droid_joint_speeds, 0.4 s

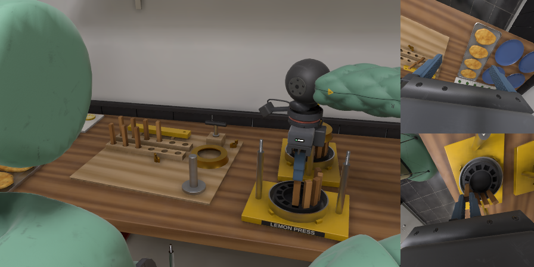R joints 132 68 -124 127 -76 85 -23, 587 -345 135, 0 0 -100, 98 -21 0, 11. L joints 117 61 -92 105 108 -107 47, 697 376 317, 0 0 -100, 0 100 0, 110. Torso joints 550. Camera -158 -247 582, 89 14 -43, 15 -99 -2

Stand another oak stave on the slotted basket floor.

[-0.04, 0.00, -0.01, 0.01, -0.04, -0.03, 0.00, 1.00, 0.00, 0.00, 0.00, 0.00, 0.00, 0.00, 0.00, 0.00, 0.000]
